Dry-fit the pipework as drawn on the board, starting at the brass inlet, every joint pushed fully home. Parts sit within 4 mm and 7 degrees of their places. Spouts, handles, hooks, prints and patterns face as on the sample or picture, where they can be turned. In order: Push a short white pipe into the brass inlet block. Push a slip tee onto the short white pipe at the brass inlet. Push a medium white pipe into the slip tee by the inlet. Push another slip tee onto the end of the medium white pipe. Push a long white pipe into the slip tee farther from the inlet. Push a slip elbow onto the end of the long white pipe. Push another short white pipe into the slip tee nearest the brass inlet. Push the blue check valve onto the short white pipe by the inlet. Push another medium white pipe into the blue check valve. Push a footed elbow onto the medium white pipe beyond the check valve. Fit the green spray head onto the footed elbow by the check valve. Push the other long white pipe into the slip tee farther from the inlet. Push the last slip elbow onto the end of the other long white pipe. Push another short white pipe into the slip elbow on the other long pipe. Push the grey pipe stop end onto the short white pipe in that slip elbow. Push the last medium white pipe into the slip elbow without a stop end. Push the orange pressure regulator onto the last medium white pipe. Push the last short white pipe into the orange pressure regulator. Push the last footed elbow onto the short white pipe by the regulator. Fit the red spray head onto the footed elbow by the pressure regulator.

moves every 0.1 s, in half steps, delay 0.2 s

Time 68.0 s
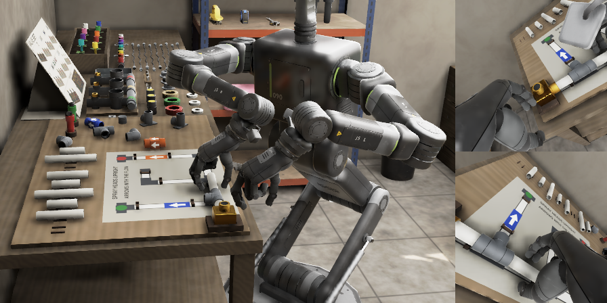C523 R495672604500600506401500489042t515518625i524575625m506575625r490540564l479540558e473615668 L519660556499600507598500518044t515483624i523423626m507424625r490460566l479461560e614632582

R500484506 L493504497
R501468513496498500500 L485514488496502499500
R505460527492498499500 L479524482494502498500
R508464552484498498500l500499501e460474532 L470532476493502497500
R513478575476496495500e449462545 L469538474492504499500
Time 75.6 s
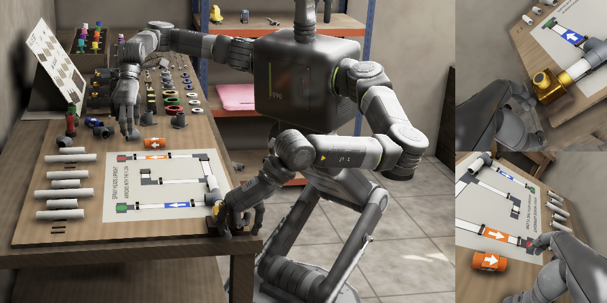C523 R433661678506600499488500401078t515500625i524593626m506593625r490540566l479539560e446616778 L511674548500600500599500515044t515483624i524424625m507424625r490460566l479461560e605637582

R430502557500458506500
R435504555500460506500
R445510546500466504500e491494490
R459516536500474504500e492494486
R475516523500484504500
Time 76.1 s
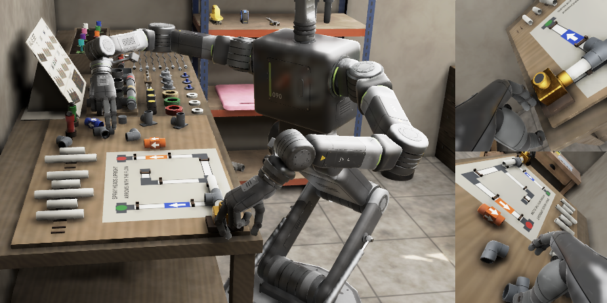C523 R414662692501600500524500403078t515500625i524593626m506593625r490540566l479539560e447617780 L511674548500600500599500515044t515483624i524424625m507424625r490460566l479461560e605637582

R489514511499492502500
R499506504500496500500
hold
hold
hold
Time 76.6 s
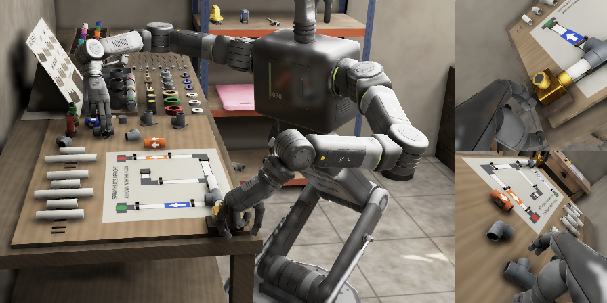C523 R409666696500600500534500406078t515500625i524593626m506593625r490540566l479539560e446617778 L511674548500600499599500515044t515483624i524424625m507424625r490460566l479461560e605637582

hold
hold
R505496498
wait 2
R502498501
hold
R502502501t500504500i500496500m500494500
R502510501t500510500i500491500m500489500
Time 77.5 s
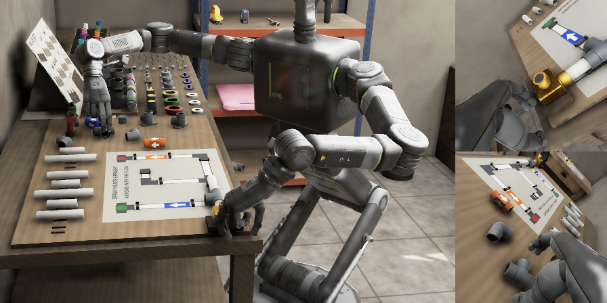C523 R410666696500600500534500406078t515500625i524593626m506593625r490540566l479539560e446617778 L511674548500600500599500515044t515483624i524424625m507424625r490460566l479461560e605637582

R502518501t500511500i500490500m500488500
R502526501t500510500i500490500m500488500
R502526501t500510500i500490500m500488500
R502520501t500510500i500489500m500495500
R502510501t500509500i500494500m500495500
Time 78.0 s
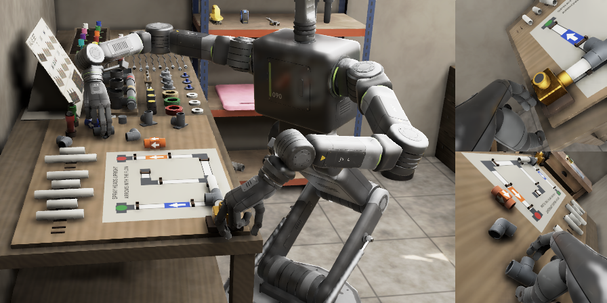C523 R409671696500600500534500406053t515512625i524581626m506578625r490540566l479539560e446618778 L511674548500600500599500515044t515483624i524424625m507424625r490460566l479461560e605637582

Rt500498500i500496500
Rt502519496i499489498m500489497r500500499l500501498
Rt505541485i498478493m499480492r500500497l501500497
Rt506551477i497474491m499477490l501500497
Rt505544482i498479493m499480492r500500497l501501497
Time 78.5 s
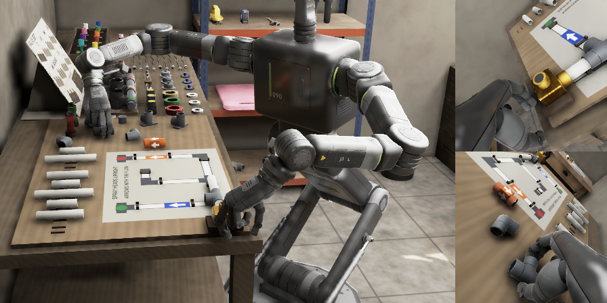C523 R409673696500600500534500406039t515518625i524572626m506571625r490540565l478539559e446618777 L511674548500600500599500515044t515483624i524424625m507424625r490460566l479461560e605637582

Rt504537486i499483495m499483493r500500497l501501497
Rt502529491i501488497m499485495r500500497
R502494501t501521494i501492498m499489496r500500497l500500498
R502488501t500513497i502496499m498493498r500501497l500500498
R506472496501502503500t499508499i501499500m498495499l500500498
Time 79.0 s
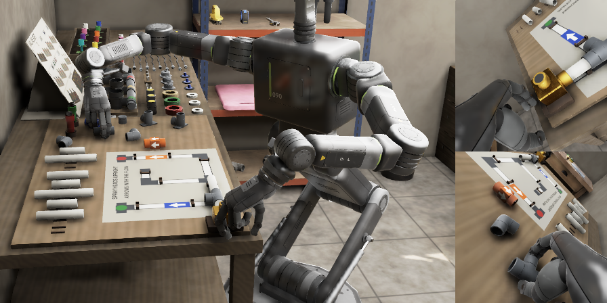C523 R409673696500600500534500406035t516521624i522570625m508572625r490540561l479540555e446618778 L511674548500600500599500515044t515483624i524424625m507424625r490460566l479461560e605637582

R514454490499506502500t499505499i502500500m498496499r500501498l500501498
R527448478500516500500t499507499m499494498r500501498
R546456464500528500500t500514497i501497499m499491497
R561470450500536500500t501522495i500493499m499486496r499501499l500501499
R568482444500540500500t501523495r499502499
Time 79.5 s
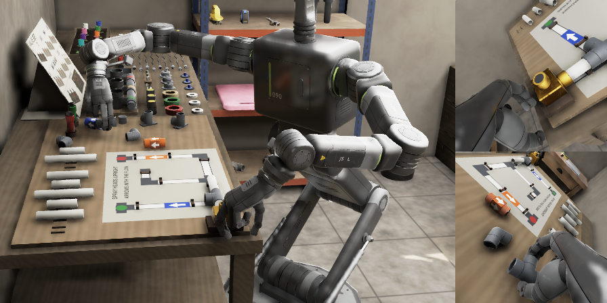C523 R413665693500600500527500404038t515519624i523570625m507574625r490541557l479541552e446617779 L511674548500600499599500515044t515483624i524424625m507424625r490460566l479461560e605637582

R569492440500542500500t501528492i500491498m499483494
R569496440500542500500t501530491i500490497m499482493e490488486
R570496443498544499500t502533490i500486497m498478493e486484475
R571496441498544499500t502531491i500487497m498480493e480480463
R570500443498544499500t502528492i500489498m498483495e476478449
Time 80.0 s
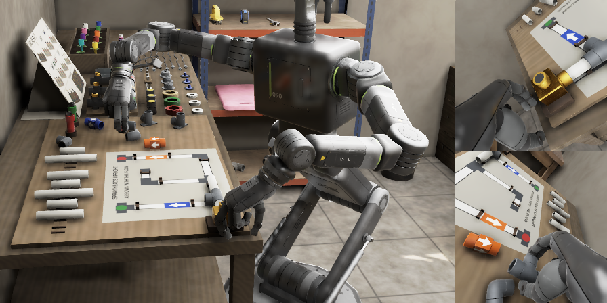C523 R430662678499600501491501400036t515521624i523569625m508573625r490543556l478542551e446616779 L511674548500600500599500515044t515483624i524424625m507424625r490460566l479461560e605637582

R568498442498544499500t501522495i501493499m498486496
R570498443498544499500t501516497i501496499m498489497
R568498442501544498500t500512498i501498500m498491498
R568498442500544500500t500509499i501500500m498492498
R569496440498544499500t500507499m498494498e484466372
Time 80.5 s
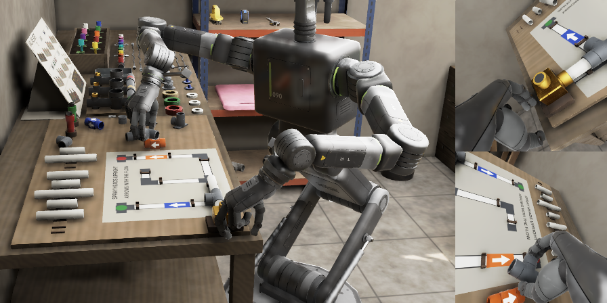C523 R447662663499600500454500411036t515519624i523569625m508572626r490543556l478542551e440610764 L511674548500600499599500515044t515483624i524424625m507424625r490460566l479461560e605637582

R568496442498544499500t500506499i501501500m499494498r500500501l500500501e495464364
R570498443500544500500e510464354
R568498442500544500500t500511498i501499500m499491497l501499501e520472356
R568498442500544500500t500517497i501496500m499488497e532482356
R568500444500544500500t501524495i500493499m499485496l501500500e545486361
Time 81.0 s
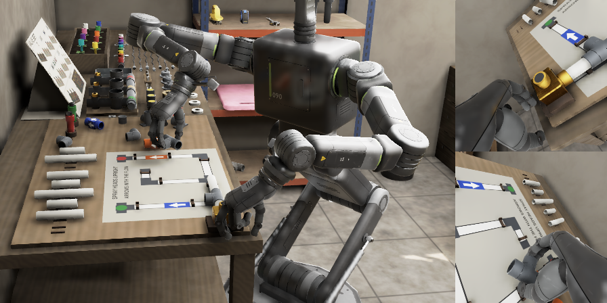C523 R465662648499600501424500435038t515518624i523569625m507573626r490543557l478542552e437602731 L511674548500600500599500515044t515483624i524424625m507424625r490460566l479461560e605637582

R568500444498542499500m499485495r500500499
R568504444498542499500t500520496i500496499m499487496l500501499
R567510446500540500500t500515497i501498499m498489496e571490390
R555520454500534500500t500511498i501499499m498491497e570486411
R540530468498526499500t499508499i501500500m499493498r500501499e554502435
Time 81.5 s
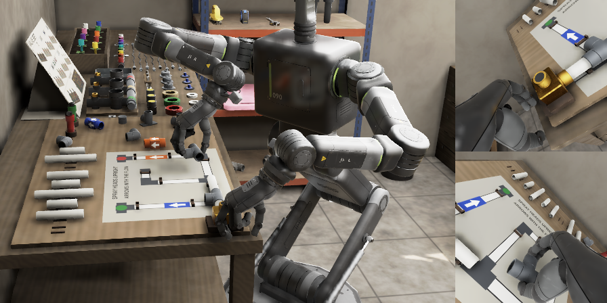C523 R482663632500600500405500469036t515519624i523569625m507572626r490543557l478542551e449599697 L511674548500600500599500515044t515483624i524424625m507424625r490460566l479461560e605637582

R523534483498516499500t499509498
R510528495t500515497i501498500m499489496
R502514501500502500500t499512498i501500500m499490497
R499506504t499513498i501499500
Rm499489497
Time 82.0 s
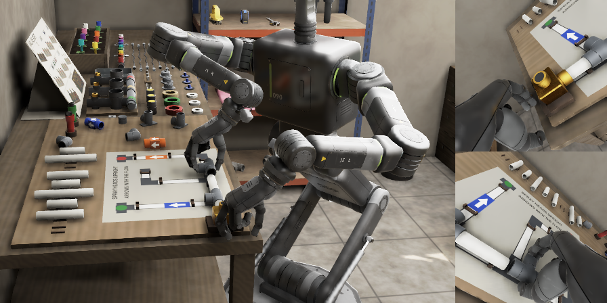C523 R490670625499600500401499485037t515519624i523569625m506573626r490543556l478542551e460600681 L511674548500600500599500515044t515483624i524424625m507424625r490460566l479461560e605637582

Rt499514498i501498500
Ri501499500
hold
Rt499511498i501500500m499491497
R499498504t499510499
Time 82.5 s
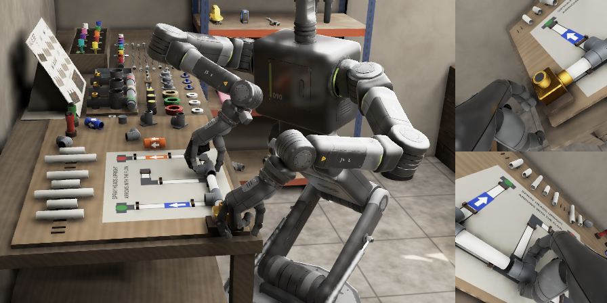C523 R490671626500600500401500485037t515518625i523568625m506573626r490543556l478542551e460600681 L511674548500600500599500515044t515483624i524424625m507424625r490460566l479461560e605637582

R498498506t499509499m500492498
Ri501501500m500491498
Rt499510498
Rt499509498
R499498502r500500501
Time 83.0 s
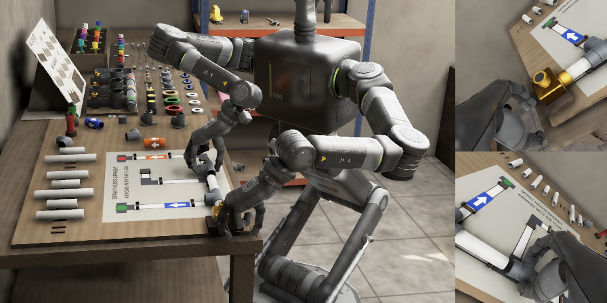C523 R490671626500600500401500485038t515518625i524569625m506573626r490543556l478542551e460600681 L511674548500600500599500515044t515483624i524424625m507424625r490460566l479461560e605637582

R500502500496500499500t499510498m499490497
R500504500494502500500t499513498i500499500m499489497
R499506502494502500500t499515497i500498499m499488496r500500499
R499504502494500500500t499516497i500497499
R499504502m500488496
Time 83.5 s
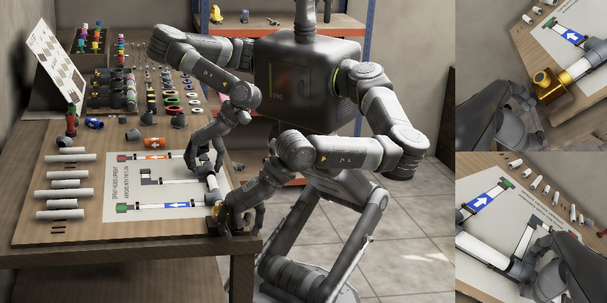C523 R489671625500600498401499486038t515518624i524569625m506573626r490543557l478542551e459601682 L511674548500600500599500515044t515483624i524424625m507424625r490460566l479461560e605637582

R500502500496500499500t500517497m500487496
R501500498t500518497
R502498494
R503498493500502500500
R502498494t500516497
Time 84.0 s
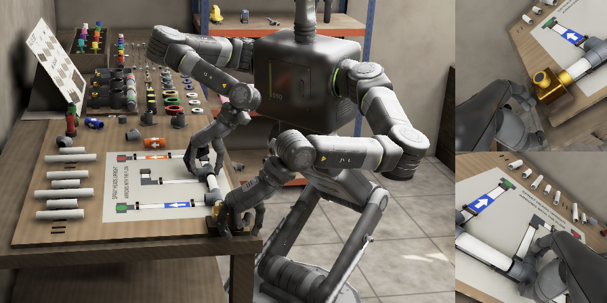C523 R490673625500600495401500486037t515519624i523568625m506573626r490543556l478542551e459602682 L511674548500600500599500515044t515483624i524424625m507424625r490460566l479461560e605637582

R501498492500502500500
R502496490
hold
R502496494t504517497
R501498498t505516497m499487496
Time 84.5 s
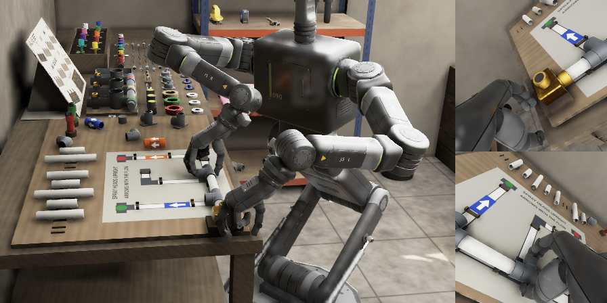C523 R490673623500600496401500487037t511519624i523568625m507574626r490543556l478542551e460602680 L511674548500600500599500515044t515483624i524424625m507424625r490460566l479461560e605637582

R500496504
R500496504t506515498i501499500
hold
Rt504517497m499486495
hold
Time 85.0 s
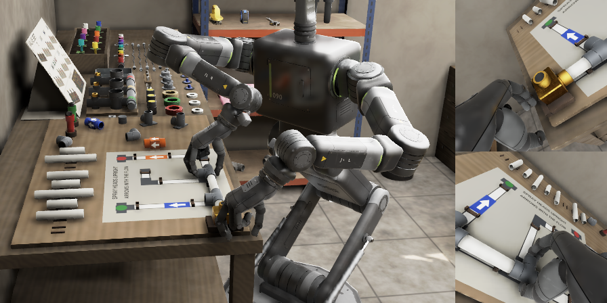C523 R490673623500600496401500487037t513519624i523568625m506574626r490543556l478542551e460602680 L511674548500600500599500515044t515483624i524424625m507424625r490460566l479461560e605637582

Rt502512498m499490497
Rt501504499i500499500m500497499
Rt500499500i500501500m500501500
Rt500499500i500502500m500501500
Rt500499500i500503500m500502500
Rt500498500i500503500m500502500
Rt500495500i501509500m500505500r500499501l500499501
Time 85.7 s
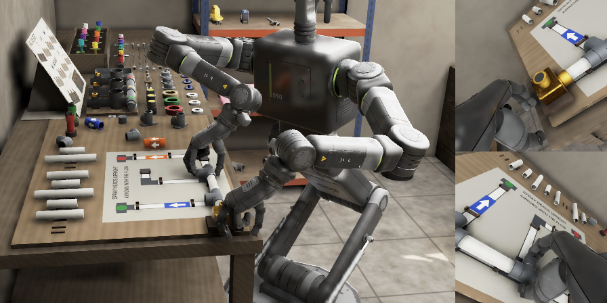C523 R490673623500600495401500487040t514517624i523569625m506575626r490543556l478542551e460602681 L511674548500600500599500515044t515483624i524424625m507424625r490460566l479461560e605637582

Rt501493500i501514500m500508500r500500503l500500503
Rt501496500m500506500r500499504l500499504
Ri500505501r500497504l501497504
Rr500498505l501498505
Ri500499500r500500504l500500503
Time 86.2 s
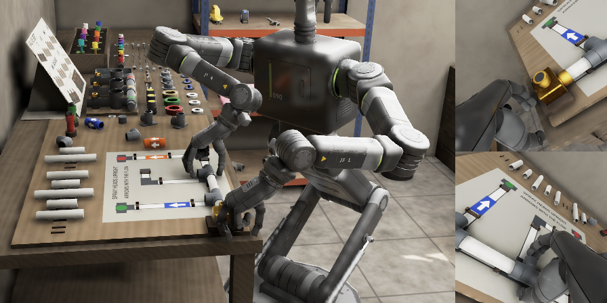C523 R490673623500600495401500487057t514511624i524582625m506583626r490543559l478541553e460602680 L511674548500600500599500515044t515483624i524424625m507424625r490460566l479461560e605637582

Rr500501504l500500503
Rr500500502
hold
Rr500499501
hold
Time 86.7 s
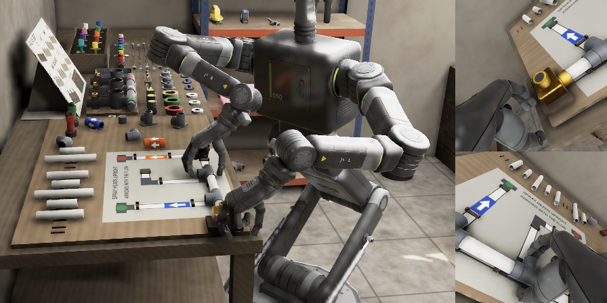C523 R490673623500600495401500487057t514511624i523583625m506583626r490540565l478539559e460602681 L511674548500600500599500515044t515483624i524424625m507424625r490460566l479461560e605637582

R501494503
R500486504
R504470508
R508458514504500501500
R520462531512498502500e511472500
R534476547518496503500e522464491
R539492557523498502500e529460490
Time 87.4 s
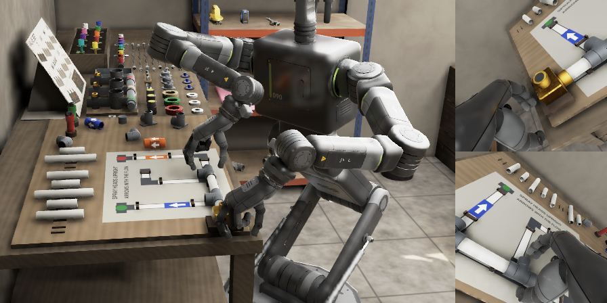C523 R491666625500600497401499487057t514511624i523583625m506583626r490540566l478539559e460600681 L511674548500600500599500515044t515483624i524424625m507424625r490460566l479461560e605637582

R537508554523498502500e535462485
R528522540516498502500e532476484
R516532525510500502500e518496485
R506528513506500500500e509508488
R502518507
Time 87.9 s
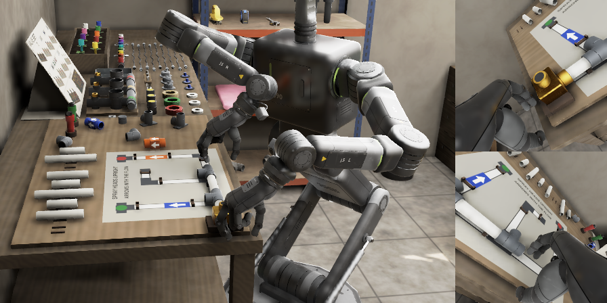C523 R499668637498599514401500485057t514511624i523583625m506583626r490540566l478539559e467591679 L512674548500600500599500515044t515483624i524424625m507424625r490460566l479461560e605637582

hold
R501502503
hold
hold
R499498497 L498496512500498500500
R498500493 L497496520
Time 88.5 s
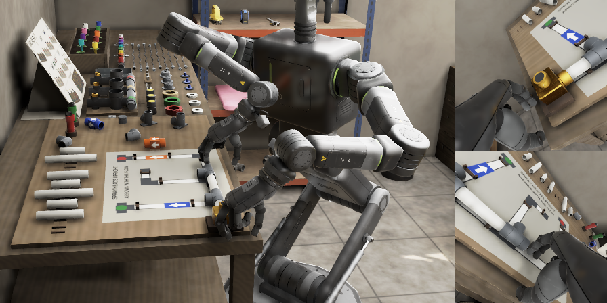C523 R500672638498599516401500485057t514511624i523583625m506583626r490540566l478539559e468592677 L511674548500600500599500515044t515483624i524424625m507424625r490460566l479461560e605637582

R502500484 L497496526
R504500478 L497496525
R505500481498500499500 L497498518
R503500486e498518493 L496498516
R504500489e493524495 L496498516
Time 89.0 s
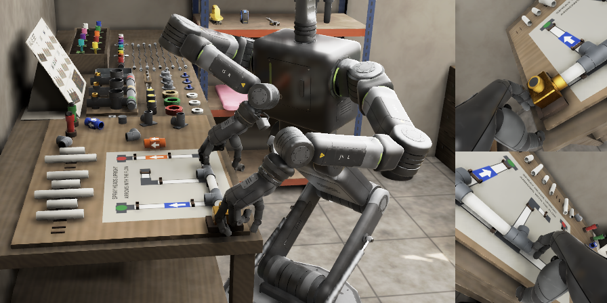C523 R500672634497599516401500485057t515511624i521582625m506583626r490540566l478539559e470593675 L511674551500600499599500517044t515483624i521423625m507424625r490460566l479461560e606637582

R502500488e496524494 Li504501500
R503500486i505500501e497514497
R506500485i506500501m500499500e502512494 Li505502500
R506500485i507499501e502512494 L494498515
R506500485i508498500e500514496 Li505502500
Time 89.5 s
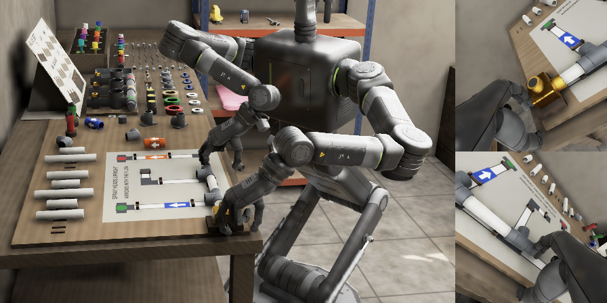C523 R500672633497599516401499487058t514511624i518584625m506584626r490540566l478539559e469597674 L511674551500600499598500518044t515483624i521422625m507424625r490460566l479461560e607637582

R506500485i509497500e498522495
R506500483i510497500e498522495 Li505502500
Li505503500
R504500482i511498500 Li506503500
R505500481e501510496
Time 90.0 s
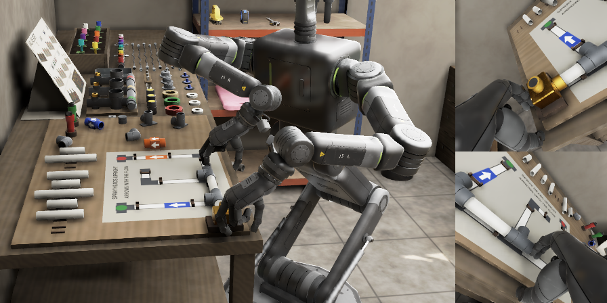C523 R501672633497599516401499489058t514511624i518583625m506583626r490540566l478539559e468601674 L511674551500600499598500518044t515483624i521423625m507424625r490460566l479461560e607637582

R507500481i512497500e500518496 Li506503500
R507500481i512498501e497520497 Li506503500
R505500481i513497501e500520496 L495498519i506504500
R506502479e500520496 L494498521i506504500
R507502475i513498500e502520494 L495500526
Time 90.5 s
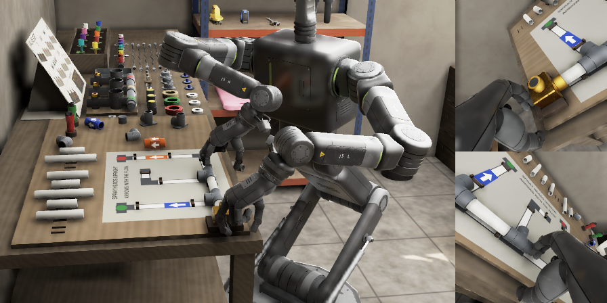C523 R501672632497599516401499489057t514511624i520583625m506583626r490540566l478539559e468604673 L511674551500600499598500519044t515483624i523423626m507424625r490460566l479461560e607637582

Li507504499
R507504481i514499499 Li507505499
hold
R506504483 L492500522
R504504495i515499500e499486504 L494500515i507507499
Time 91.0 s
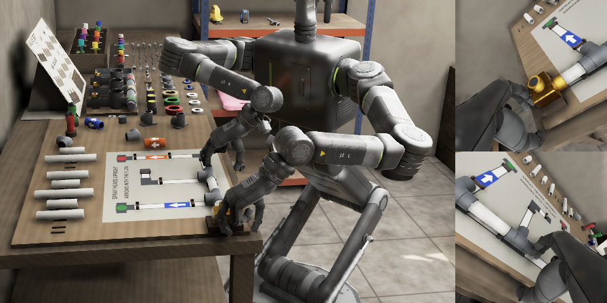C523 R501672631497599516401498490057t514511624i520582625m506583626r490540566l478539559e468607672 L512674551500600498598500520045t515483624i523422625m507424625r490460566l479461560e607637582

R503502510e497470509 L498502506
R501502520e495462513 L501502496
R500502523i511498500e497460514 L503502491503508499500
R499502521e498468512 L503500491i503506500
R497500514i503498500e498474510 L500498494i501504500
